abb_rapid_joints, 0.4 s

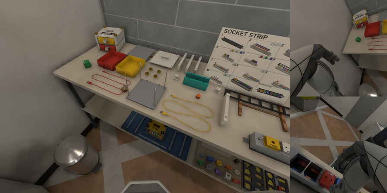R joints 25 126 -56 116 132 -87 -157, 217 -614 956, 0 1 -100, -87 50 0, 52, tips 13 17 134, 25 85 135, 6 85 135, -11 43 71. L joints 90 127 -55 118 -75 84 -147, 365 447 1234, 0 0 -100, -97 -26 0, 104, tips 9 10 133, 26 -112 135, 7 -113 135, -11 -43 71. Torso joints 667. Base. Camera 130 -2 1363, 66 -2 -75, -3 -100 0
T_ROB_R: MoveAbsJ [25.0,126.1,-56.3,115.9,132.4,-87.3,-156.6], vmax, fine, tool0;
T_ROB_R: g_MoveTo 51.6;
T_ROB_R: Set_thumb [13.1,16.7,133.7];
T_ROB_R: Set_index [25.4,84.5,135.2];
T_ROB_R: Set_middle [6.5,84.6,135.4];
T_ROB_R: Set_ring [-10.6,43.4,70.9];
T_ROB_L: MoveAbsJ [89.7,126.7,-54.7,118.0,-74.9,84.3,-146.6], vmax, fine, tool0;
T_ROB_L: g_MoveTo 103.7;
T_ROB_L: Set_thumb [8.7,10.1,133.0];
T_ROB_L: Set_index [25.8,-112.4,134.9];
T_ROB_L: Set_middle [6.5,-112.6,135.3];
T_ROB_L: Set_ring [-10.6,-43.2,71.5];
Set_torso [666.8];
Set_base [0.0,0.0,0.0];

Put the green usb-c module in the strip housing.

T_ROB_R: MoveAbsJ [25.0,126.2,-56.2,115.9,132.6,-87.6,-156.7], vmax, fine, tool0;
T_ROB_R: g_MoveTo 51.9;
T_ROB_R: Set_thumb [13.0,16.5,133.8];
T_ROB_R: Set_index [25.4,84.7,135.2];
T_ROB_R: Set_middle [7.3,84.4,135.3];
T_ROB_R: Set_ring [-10.6,43.2,70.3];
T_ROB_L: Set_thumb [8.8,9.9,133.1];
T_ROB_L: Set_index [25.9,-112.5,134.8];
T_ROB_L: Set_ring [-10.3,-43.2,71.8];
Set_base [0.0,0.1,0.0];
